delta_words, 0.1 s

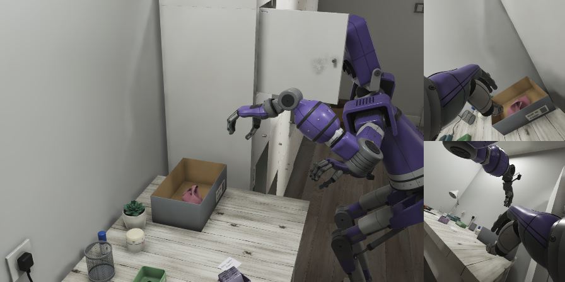R 401 841 1415, -74 56 -38, -54 -83 -16, 32, tips 15 23 124, 21 70 125, 4 70 125, -13 71 121. L 96 615 1375, -33 94 11, 89 35 -30, 41, tips 15 -19 124, 21 -75 126, 4 -75 125, -12 -75 121. Camera 947, 0 43 90, 100 1 0

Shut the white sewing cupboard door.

R up 22 tipaway 0 open 1t500500500i500501500m500500499r500499500 L up 21 tipaway 0 open 1t500500500i500500500m500500500
